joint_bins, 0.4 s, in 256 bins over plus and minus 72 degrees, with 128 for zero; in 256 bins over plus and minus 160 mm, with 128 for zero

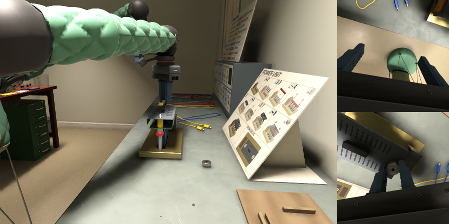R joints 103 19 -91 88 -79 93 -149, 800 78 957, 0 0 -100, -62 78 0, 24. L joints 132 56 -111 110 116 -96 51, 672 310 1091, 0 1 -100, 0 -100 -1, 110. Torso joints 474. Camera 841 -711 1107, -4 97 -24, 100 4 1

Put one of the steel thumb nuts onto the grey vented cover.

128 128 128 128 128 128 128 50 128 128 128 128 128 128 128 254 128
